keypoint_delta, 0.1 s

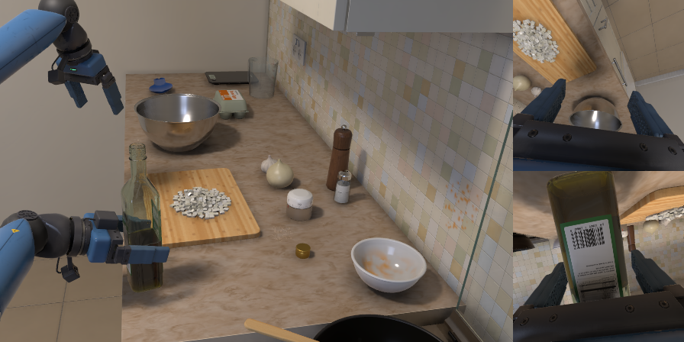R -168 542 794, 85 29 44, -46 0 89, 94. L -339 387 1095, 18 93 31, -91 3 42, 94. Camera 637, 2 44 90, 100 -5 0

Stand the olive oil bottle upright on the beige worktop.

R496497498 L500500500
